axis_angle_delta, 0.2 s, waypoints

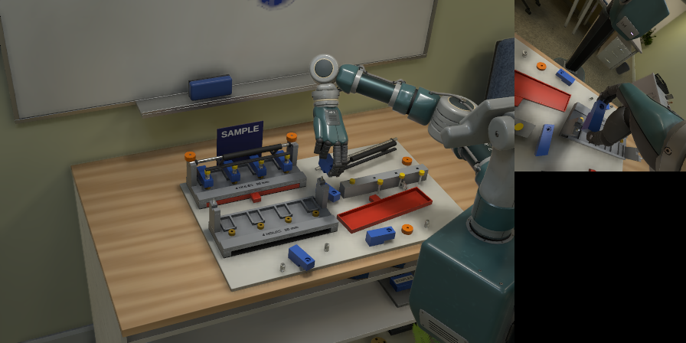R 547 -173 178, 5 11 -99, -89 46 0, 62, tips 15 7 125, 24 84 125, 6 84 125, -10 42 56, -22 41 51. Camera -320 953 1197, 56 -57 -60, -69 -72 4

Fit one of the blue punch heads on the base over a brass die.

position: 1.2 1.9 -3.3; rotation: 0.18 -0.10 0.98 4.5; gripper: 4.7; thumb: 0.1 1.5 -0.1; index: -0.1 -0.6 0.0; middle: 0.0 -0.8 -0.1; ring: 0.0 0.0 0.0; little: 0.1 -0.1 0.1
